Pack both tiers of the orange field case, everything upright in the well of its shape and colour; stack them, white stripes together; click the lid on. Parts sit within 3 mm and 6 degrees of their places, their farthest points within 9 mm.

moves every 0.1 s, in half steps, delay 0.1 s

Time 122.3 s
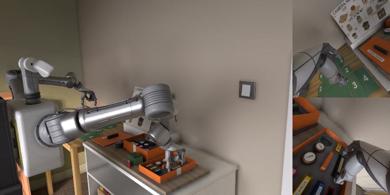C512 R532654541505600495580499560056t511502634i516599636m507548568r489547560e508550459 L395608698500600500417500445046t512492634i517407636m506453580r489457571e294549646

R499488498m500499503r500499503 L516510475t500499500i500501500m501500500r500499500
R499478498i500501500m500499506r500498506 L531516459t501498500i500503500r500500501
R499466496m500500506r500497507 L547522439t500491499i500509499m500500499r500500499
R501452494i500501500m500500507r500498507 L559524425t501479498i501521498m500500497r500500497
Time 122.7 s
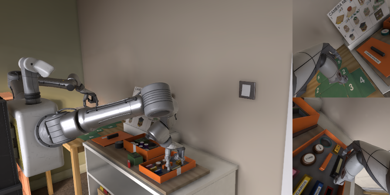C512 R532652541505600495580499560059t510499634i516601636m507547571r489546563e508549458 L399610694500600500417500445041t512489634i516410636m507453580r489456571e295551647

R503446488500504500500t501503500i500496500m500500507r500499506e485470481 L564522416t500501500i500499500m499500500r500500501
R505446484500506500500t501507500i500493500e484474479 L567520414r500500502
R507448477501508502500t502510500i500490500e483478471 L567520414m500500502r500500502e557560545
R509450473501508502500t502511500i500490500 L567520414t499504500
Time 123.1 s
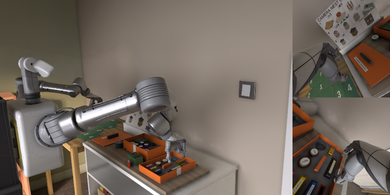C512 R533640539505600495581499558052t511504634i516597636m507547580r489543571e505543453 L415616674500600500417500445036t513485634i516413636m506453580r489457572e302561655

R509452468501510502500t502511500i500489500 L566522415
R509456466501512502500t502511500i500489500 L566526415
R512456463501512502500t502510500i500489500 L567526416
R514460462501512502500t502509500i500489500 L565528418
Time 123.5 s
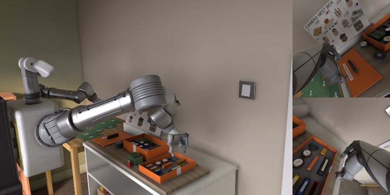C512 R535629532504600496586499551032t513517634i516583636m507547580r489543572e500540444 L429621656500600500417500445039t512487634i516411635m507453580r489456572e318575664

R514462459501514502500t501507500i500495500 L563532417e606564517
R513464458501516502500t501503501 L563536417e610558509
R515464456501516502500t499501500i500494499m500500499r500500499 L561544421
R513466455501514502500t500499500i500498500m499500500 L557554426
